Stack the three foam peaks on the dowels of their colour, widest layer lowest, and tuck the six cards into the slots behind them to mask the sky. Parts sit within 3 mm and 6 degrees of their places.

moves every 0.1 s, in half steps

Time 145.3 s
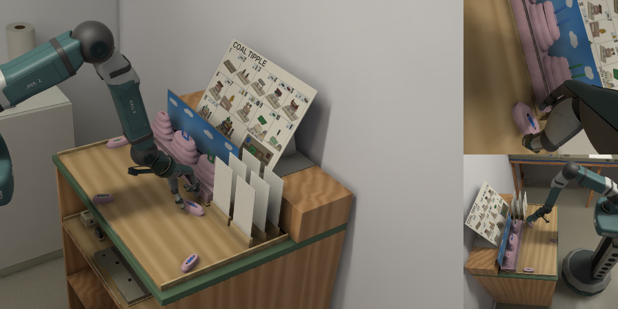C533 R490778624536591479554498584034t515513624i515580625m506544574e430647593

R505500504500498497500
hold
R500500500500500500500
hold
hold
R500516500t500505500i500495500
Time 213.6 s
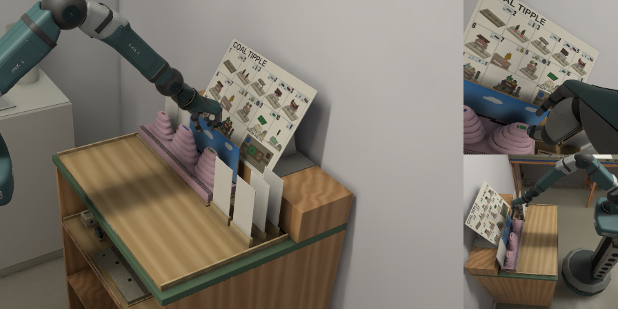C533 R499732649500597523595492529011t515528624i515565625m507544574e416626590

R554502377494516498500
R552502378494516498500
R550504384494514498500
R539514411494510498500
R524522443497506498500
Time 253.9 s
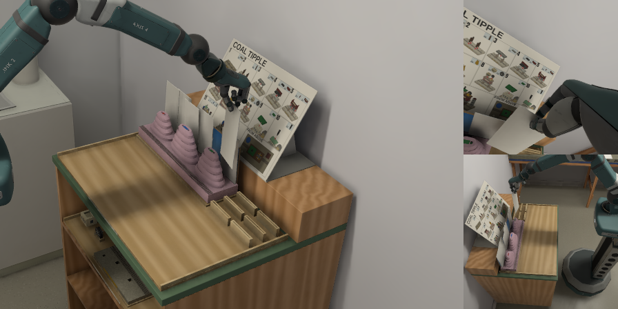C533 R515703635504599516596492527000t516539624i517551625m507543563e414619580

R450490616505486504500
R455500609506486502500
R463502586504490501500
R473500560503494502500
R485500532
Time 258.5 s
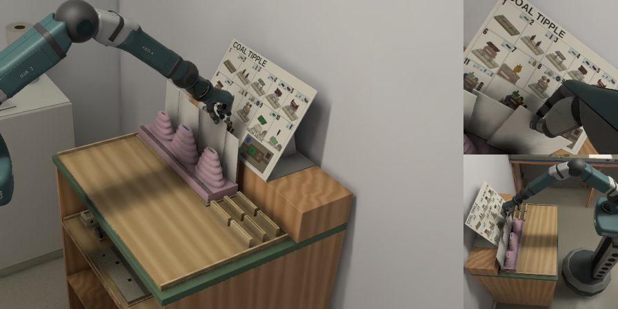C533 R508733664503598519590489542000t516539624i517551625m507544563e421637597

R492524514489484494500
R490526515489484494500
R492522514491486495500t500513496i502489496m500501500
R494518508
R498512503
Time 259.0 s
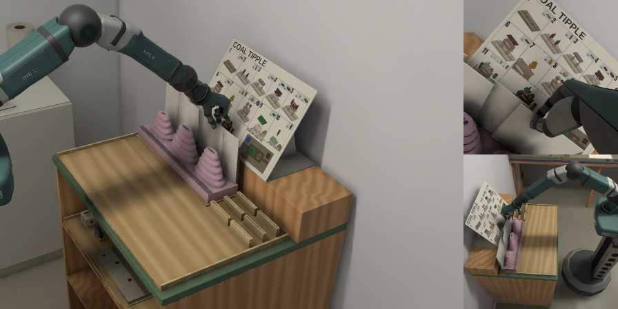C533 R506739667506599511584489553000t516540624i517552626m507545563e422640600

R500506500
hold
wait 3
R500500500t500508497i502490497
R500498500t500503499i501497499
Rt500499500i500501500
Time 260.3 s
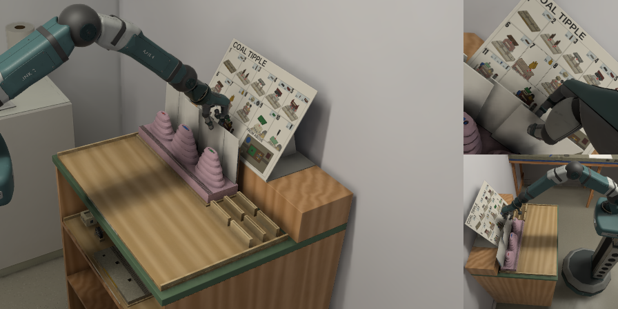C533 R506737667506599511584489553012t515527624i516564624m507544567e421639599

R458436469i499506501m499500504
R422442444500498500500m499500505
R404450432t500501500m500501505
R402456433m500500502
R419466444m500500502
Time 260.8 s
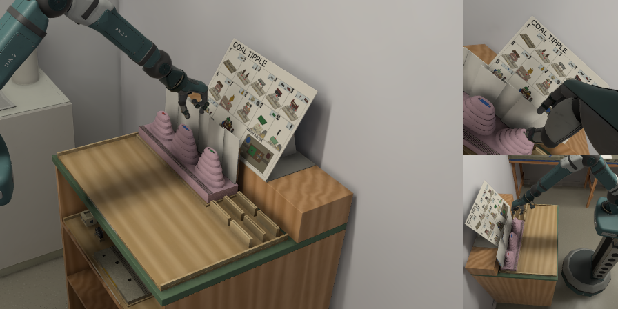C533 R487722654507599512584488553018t515524624i515570626m506544573e407618589

R442476460i500499500
R469488478
hold
hold
hold
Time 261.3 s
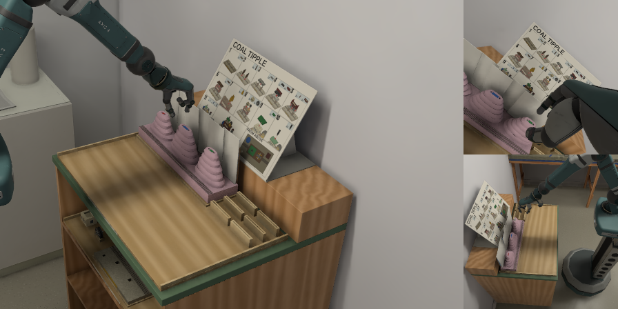C533 R479719648506599511584489553017t515524624i515570626m506543574e401612584

hold
hold
R495506526502498501500t500504500i500494500
R491512557505498504500
R489516585508498506500
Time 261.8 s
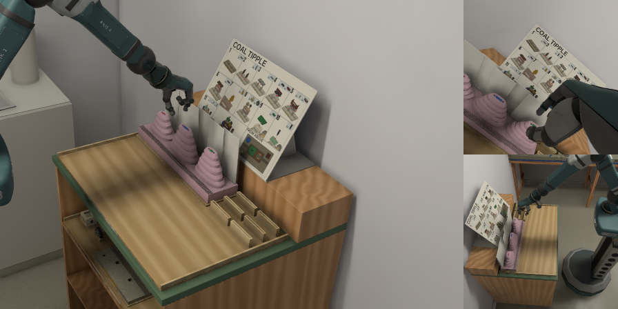C533 R478720654504599513583489554013t515527624i515566626m506543574e402614587

R484518604509498507500i501497499
R481520615512498507500t500505499i501493498m500500498
R479522618512498507500t500501500i500498500m500501500
R477522620512498507500t500504499i500495499m500500499
R479522621512500507500t500508498i501492498m500500497
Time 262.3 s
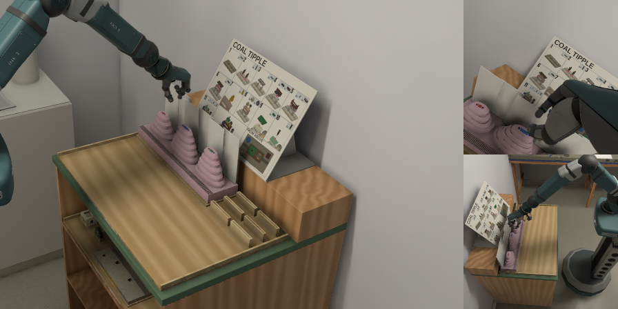C533 R473726684497597522583490555007t516530624i516561625m506544573e405625602

R480522619514500508500t500499501i500503501m500500501
R479522618514500508500i499506501
R480520616512500507500m500500502
R482520610512500507500m500500501
R484516592511502506500
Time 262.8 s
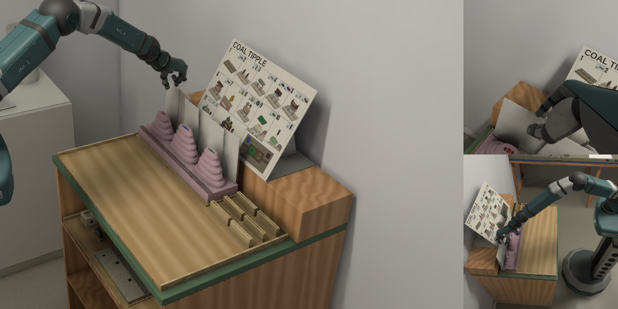C533 R468731716489594532584491554009t515530625i515563625m506544574e407643617

R488512567509502505500
R494504533
R497500510
hold
R500500500
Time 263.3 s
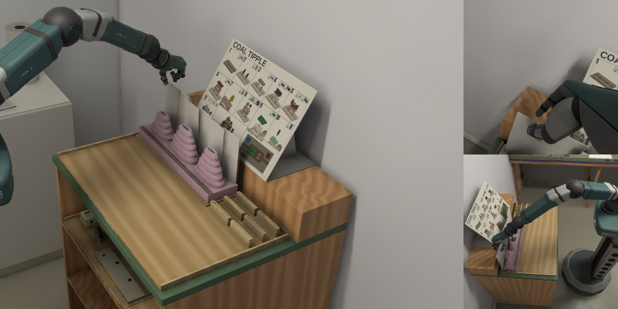C533 R467733725487593536584491553009t515530625i515564625m506544574e406650621

R502504501500500500500t499506500i500496501
R504520501
R506536502t500506500i501495500
R506534502t500506500i501493500
R502520501t500505500i501493500
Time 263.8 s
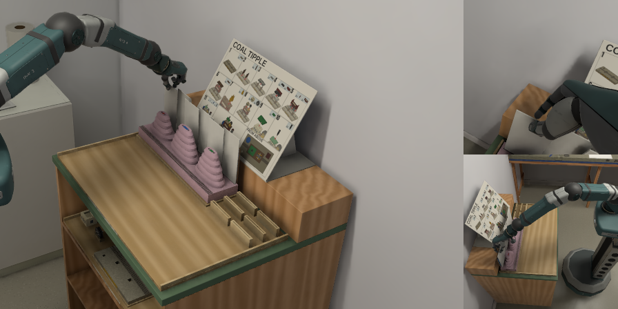C533 R468739725487593536584491553000t515536625i516558626m506544574e407655623

R500508497t500505500i500494500
R498502496t500504499i500495499
R497500498t500505498i501493498m500500499
R497500498t501509497i502490497m500500497
R497500498t501512496i502488495
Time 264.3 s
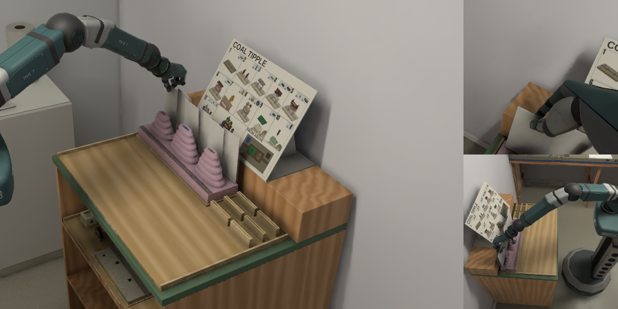C533 R467740725487593536584491553000t515540624i516553626m506544573e407655623

R497498498t501511496m500500497
R498498499497496498500t501512496i502488496m500500497
R499496502491492495500i502489496m500500497
R499496502491490495500i502488496m500500497
R499498502494492495500
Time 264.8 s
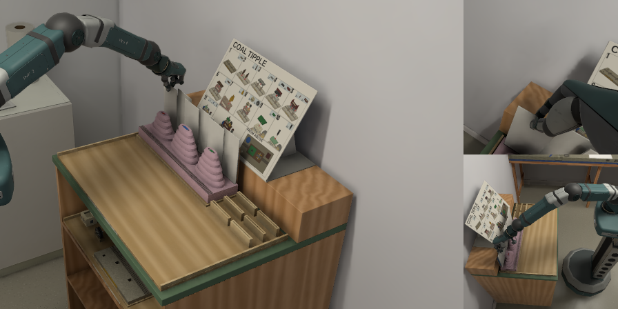C533 R467739725488594532582491557000t515540625i517552626m506544569e407655623

R500502500m500500497
R500504500
hold
R500502500i502491497m500500497
hold
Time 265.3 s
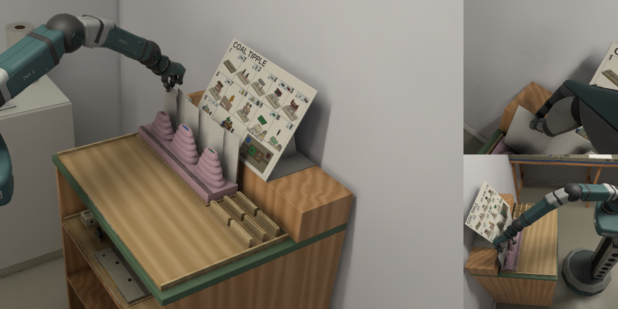C533 R467740725489595530580491559000t515539625i517551625m506544565e407655623

hold
R500500500t500506498i500495498m500501500
Rt499500500i499500500m500500502
Rt500498500i499502501
R500498500t500497500i499505501
Rt500491499i499512500m500500503
R500494500t500482499i499520499m500499505
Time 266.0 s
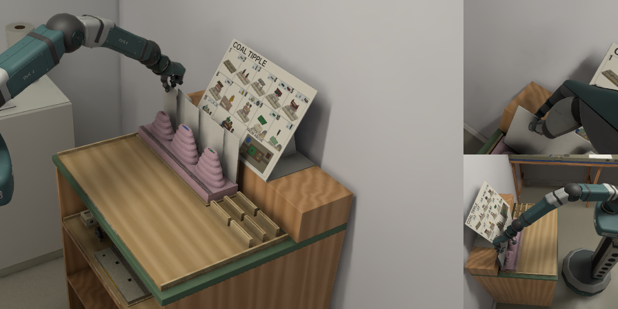C533 R467740725489595529580491559000t515535625i516555626m506544566e407655623

R500470497t500488499i499516499m500500503
R491444493t500494500i499508500m500500502
R458436469500496500500m500500502
R424442445500494500500i500499500m500500502
R405448433500494500500m500500502
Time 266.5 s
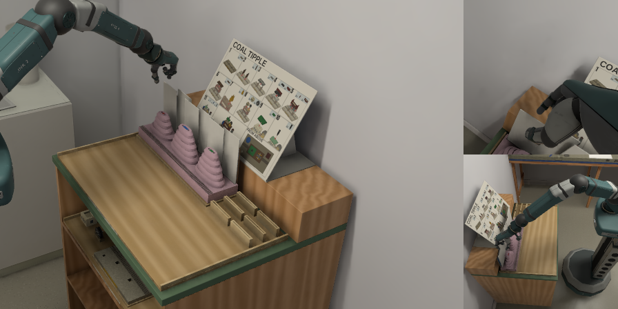C533 R458727719489595530579490561018t515524624i515570626m506543570e402639617

R404454432499492502500m500500502
R419466444497492500500m500500502
R441476461m500500502
R466488481499498502500m500500502
hold
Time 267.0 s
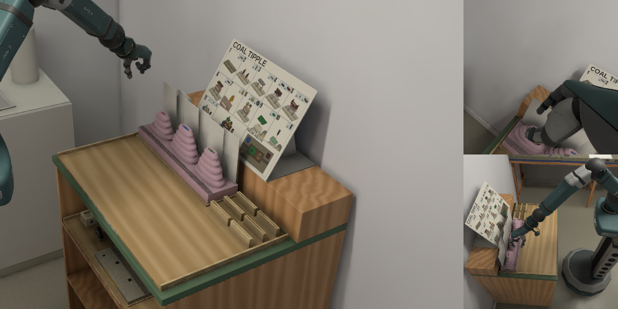C533 R440719706487595529576490564018t515524625i515570625m506543573e392621607

R497500500
hold
hold
hold
hold
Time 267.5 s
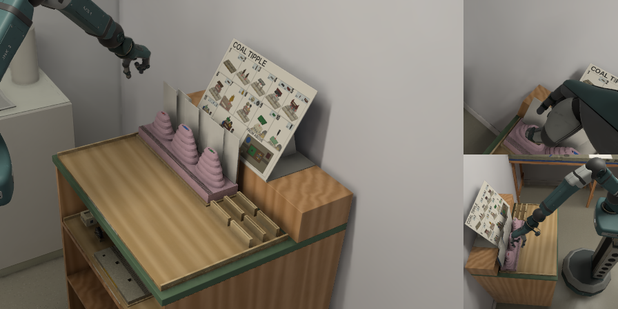C533 R440719706487595529576491564018t515524625i515570625m506543574e392621607

hold
hold
hold
hold
hold
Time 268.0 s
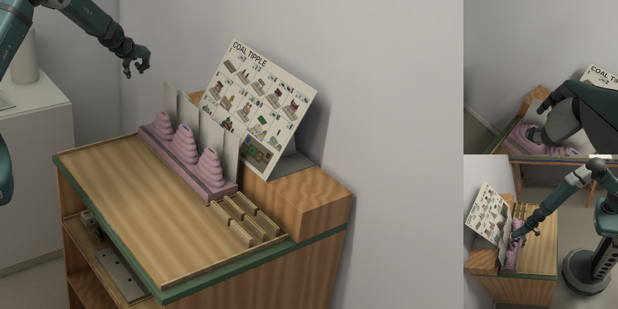C533 R440719706487595529576491564018t515524625i515570625m506543574e392621607

done
